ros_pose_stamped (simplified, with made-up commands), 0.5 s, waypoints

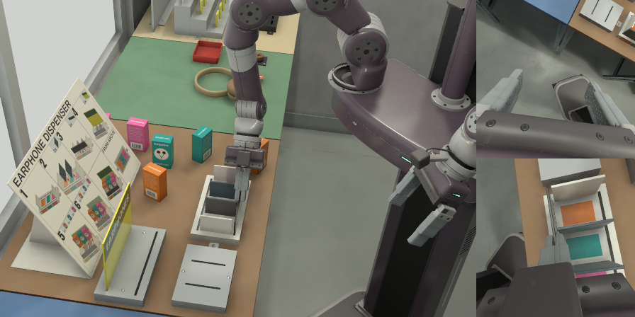R 349 -244 892, 42 41 -81, 70 -72 0, 3. L 328 204 1164, 38 -21 -90, -48 -88 0, 94. Base. Camera 1106 651 1958, -50 -60 -63, -79 61 5
right_pose: {position: {x: 0.3492, y: -0.2439, z: 0.8918}, orientation: {x: -0.881, y: -0.358, z: -0.285, w: 0.119}}
right_gripper: {position: 0.0033}
left_pose: {position: {x: 0.3275, y: 0.2038, z: 1.1638}, orientation: {x: 0.944, y: -0.242, z: 0.215, w: 0.057}}
left_gripper: {position: 0.0940}
base: {forward: 0.0000, left: 0.0000, turn_left: 0.000}

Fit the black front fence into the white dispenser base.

right_pose: {position: {x: 0.3479, y: -0.2453, z: 0.8812}, orientation: {x: -0.878, y: -0.357, z: -0.295, w: 0.123}}
right_gripper: {position: 0.0184}
left_pose: {position: {x: 0.3275, y: 0.2036, z: 1.1638}, orientation: {x: 0.944, y: -0.242, z: 0.216, w: 0.057}}
